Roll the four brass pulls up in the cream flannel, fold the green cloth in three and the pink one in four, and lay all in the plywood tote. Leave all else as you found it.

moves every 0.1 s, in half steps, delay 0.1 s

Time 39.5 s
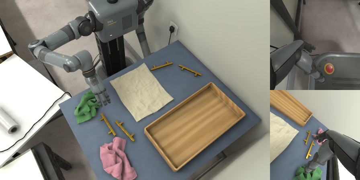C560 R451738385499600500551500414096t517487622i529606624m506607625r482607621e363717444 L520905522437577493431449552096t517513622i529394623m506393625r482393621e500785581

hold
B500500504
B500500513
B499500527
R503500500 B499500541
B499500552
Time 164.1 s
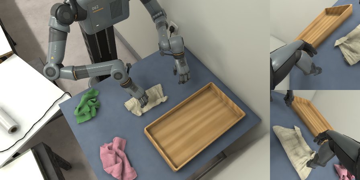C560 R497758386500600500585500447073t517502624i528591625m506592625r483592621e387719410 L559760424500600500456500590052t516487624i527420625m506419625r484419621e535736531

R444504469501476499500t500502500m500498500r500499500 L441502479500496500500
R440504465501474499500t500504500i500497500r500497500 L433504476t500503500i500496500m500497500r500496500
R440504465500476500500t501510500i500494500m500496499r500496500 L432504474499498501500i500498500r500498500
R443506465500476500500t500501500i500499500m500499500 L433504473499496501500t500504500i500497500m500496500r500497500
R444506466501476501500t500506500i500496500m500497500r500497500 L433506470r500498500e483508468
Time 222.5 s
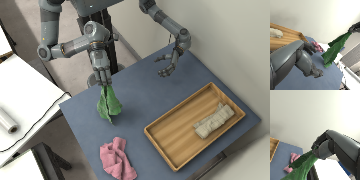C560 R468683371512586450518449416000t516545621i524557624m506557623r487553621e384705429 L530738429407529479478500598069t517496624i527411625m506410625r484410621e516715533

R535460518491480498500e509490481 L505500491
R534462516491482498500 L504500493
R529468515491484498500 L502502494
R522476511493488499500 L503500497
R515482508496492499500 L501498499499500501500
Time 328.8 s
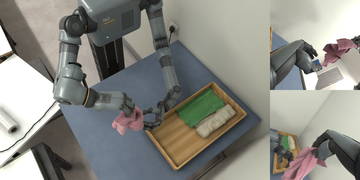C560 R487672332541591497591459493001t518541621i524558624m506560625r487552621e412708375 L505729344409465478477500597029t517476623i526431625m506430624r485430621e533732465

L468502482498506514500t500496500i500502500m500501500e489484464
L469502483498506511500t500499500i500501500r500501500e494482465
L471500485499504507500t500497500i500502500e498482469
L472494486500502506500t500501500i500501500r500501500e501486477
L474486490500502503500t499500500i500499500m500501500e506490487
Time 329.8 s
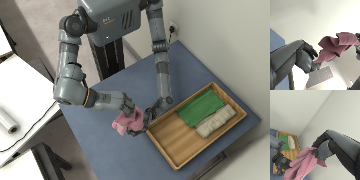C560 R487672332541591497591459493001t518541621i524558624m506560625r487552621e412708375 L490724338412455485483499599023t517473623i525433625m506432624r486432621e533727456

hold
hold
L500500500
hold
hold
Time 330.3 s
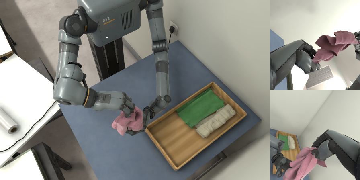C560 R487672332541591497591459493001t518541621i524558624m506560625r487552621e412708375 L488722338412455485483499599024t517474623i525433625m506432624r486432621e533728456

hold
L500498500i500501500r500502500
Lt501495499i500503499m500501500r500503500
L500496500t500499500i500502500m500502500
Lt500497500i500502500m500501500r500503500
L499498501t501490498i500506499m500503499
L499498501t500501500i500501500m500501500r500501500
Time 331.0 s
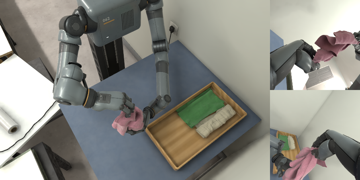C560 R487672332541591497591459493001t518541621i524558624m506560625r487552621e412708376 L488721338412455485483499599017t517469623i525437624m506434624r486436621e533728456

L500498500t501493499i500505499m500503500
Lt499504502i500498501m500501501
Lt500497500i500502500m500501500
Lt499504501i500497501
Lt499500500i500501500m500502500r500502500
Lt500498500i500501500m500501500
Lt500499500i500502500m500501500r500502500
Lt500498500r500503500
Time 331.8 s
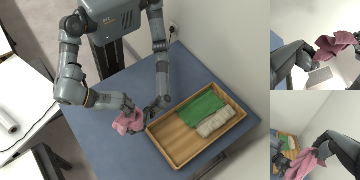C560 R487672332541591497591459493001t518541621i524558624m506560625r487552621e412708376 L488721338412455485483499599012t517467623i525439625m506437624r486438621e533728456

Lt501491497i500506498m500503499
Lt500501500i500501500m500501500
Lt501495499i500503499m500502500r500503500
Lt500504502i500499501
Lt500501500
Lt501491497i500506498m500503499
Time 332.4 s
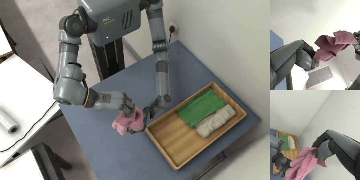C560 R487672332541591497591459493001t518541621i524558624m506560625r487552621e412708375 L488721338412455485483499599007t517464623i524442624m506440624r486443621e533728456

Lt500501500i500499500m500501500
Lt500493498i500504498m500502499
Lt501487496i499507498m500503499r500503500
Lt502482493i499510496m500504498
Lt502482492i499510496m500504498
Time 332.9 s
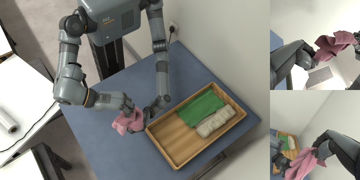C560 R487672332541591497591459493001t518541621i524558624m506560625r487552621e412708375 L488721338412455485483499599000t517458622i524444624m506443623r487445621e533728456

Lt503482492i499512495m500505498r500502500
Lt503482492
hold
Lt504482492i499513495r500501500
hold
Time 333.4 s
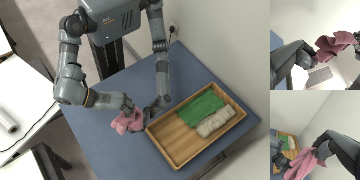C560 R487672332541591497591459493001t518541621i524558624m506560625r487552621e412708375 L488721338412455485483499599000t516456621i524444624m506444623r487447621e533728456

hold
Lm500505499r500501500
Lt504482492
Lm500505498
Lt504481492i499513495
hold
Lm500505498r500501500
Li499514495m500506498
